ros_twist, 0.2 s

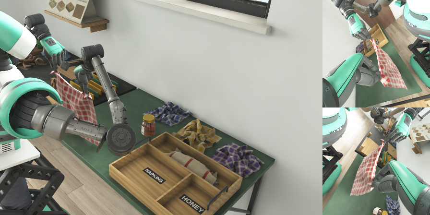R 310 -99 312, 9 -1 -100, 11 99 0, 0, tips 14 39 125, 16 53 126, 7 45 63, -10 43 56, -22 42 51. L 307 126 329, 8 1 -100, -11 99 0, 0, tips 15 -36 125, 18 -50 125, 6 -45 63, -10 -43 56, -22 -42 51. Base. Camera -244 -1051 888, 62 58 -52, 70 -71 5

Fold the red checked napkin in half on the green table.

right_twist: {linear: {x: -0.011, y: 0.000, z: 0.002}, angular: {x: 0.00, y: 0.02, z: 0.00}}
right_gripper: {position: 0.000}
right_thumb: {thumb_x: 0.000, thumb_y: 0.000, thumb_z: 0.000}
right_index: {index_x: 0.000, index_y: 0.000, index_z: 0.000}
right_middle: {middle_x: 0.000, middle_y: 0.000, middle_z: 0.000}
right_ring: {ring_x: 0.000, ring_y: 0.000, ring_z: 0.000}
right_little: {little_x: 0.000, little_y: 0.000, little_z: 0.000}
left_twist: {linear: {x: -0.015, y: 0.004, z: 0.003}, angular: {x: 0.00, y: 0.03, z: -0.01}}
left_gripper: {position: 0.000}
left_thumb: {thumb_x: 0.000, thumb_y: 0.000, thumb_z: 0.000}
left_index: {index_x: 0.000, index_y: 0.000, index_z: 0.000}
left_middle: {middle_x: 0.000, middle_y: 0.000, middle_z: 0.000}
left_ring: {ring_x: 0.000, ring_y: 0.000, ring_z: 0.000}
left_little: {little_x: 0.000, little_y: 0.000, little_z: 0.000}
cmd_vel: {linear: {x: 0.000, y: 0.000}, angular: {z: 0.00}}
